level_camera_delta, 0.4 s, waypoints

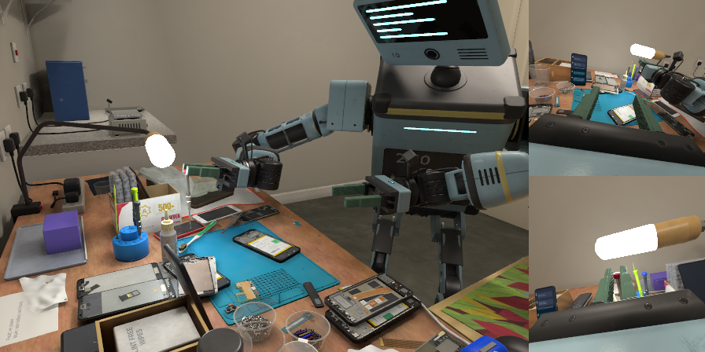R -164 230 781, -83 -21 -52, -53 0 85, 13. L 168 272 727, -98 1 -19, -19 0 98, 60. Camera 1169, 0 30 95, 100 0 0

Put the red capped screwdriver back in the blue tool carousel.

R487503499500500500487 L500500500
